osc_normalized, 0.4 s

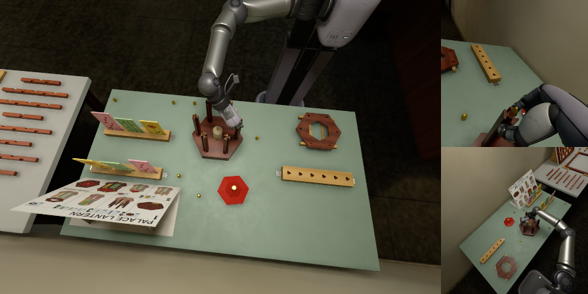R 499 -361 184, -20 32 -93, 86 51 -1, 10, tips 13 22 104, 13 51 106, 6 38 52, -8 36 47. Base. Camera 865 -401 865, -36 -3 -93, -11 99 1

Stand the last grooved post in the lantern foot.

[-0.003, -0.005, 0.018, 0.000, 0.000, 0.000, 0.69, -0.003, -0.088, 0.020, -0.012, 0.088, 0.029, 0.000, 0.000, 0.000, 0.000, 0.000, 0.000, 0.000, 0.000, 0.000]
